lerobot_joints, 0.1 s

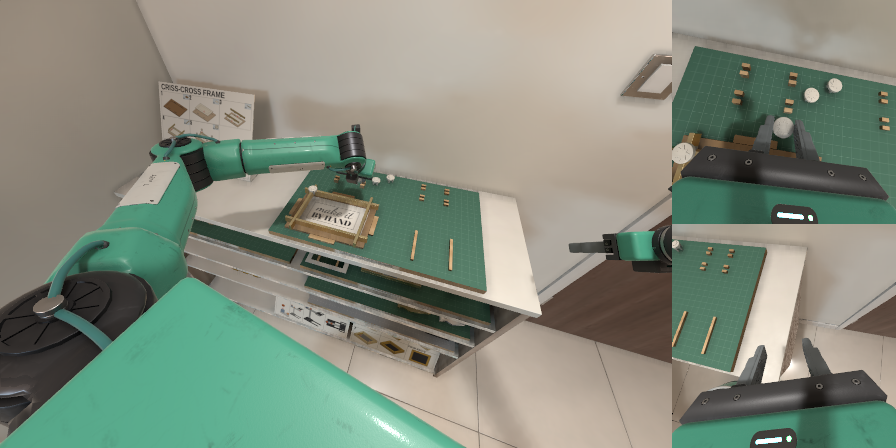R joints 64 59 -58 108 -108 68 14, 655 -286 965, 50 29 -82, 51 -86 0, 52. L joints 77 48 -84 97 -133 70 66, 730 289 891, 58 11 -81, 18 -98 -1, 29. Torso joints 588. Base. Camera 125 38 1377, 59 33 -74, 48 -88 0
{"right_j1.pos": 64.3, "right_j2.pos": 59.0, "right_j3.pos": -58.4, "right_j4.pos": 107.7, "right_j5.pos": -108.3, "right_j6.pos": 68.1, "right_j7.pos": 14.1, "right_grip.pos": 47, "left_j1.pos": 76.6, "left_j2.pos": 47.5, "left_j3.pos": -84.1, "left_j4.pos": 96.8, "left_j5.pos": -132.6, "left_j6.pos": 70.2, "left_j7.pos": 66.0, "left_grip.pos": 26, "t1.pos": 587.6, "forward.pos": 0.0, "left.pos": 0.0, "turn_left.pos": 0.0}

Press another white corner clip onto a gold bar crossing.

{"right_j1.pos": 64.3, "right_j2.pos": 59.0, "right_j3.pos": -58.4, "right_j4.pos": 107.7, "right_j5.pos": -108.3, "right_j6.pos": 68.1, "right_j7.pos": 14.1, "right_grip.pos": 47, "left_j1.pos": 76.5, "left_j2.pos": 50.0, "left_j3.pos": -83.9, "left_j4.pos": 99.9, "left_j5.pos": -128.8, "left_j6.pos": 63.9, "left_j7.pos": 55.0, "left_grip.pos": 18, "t1.pos": 587.6, "forward.pos": 0.1, "left.pos": 0.0, "turn_left.pos": 0.0}
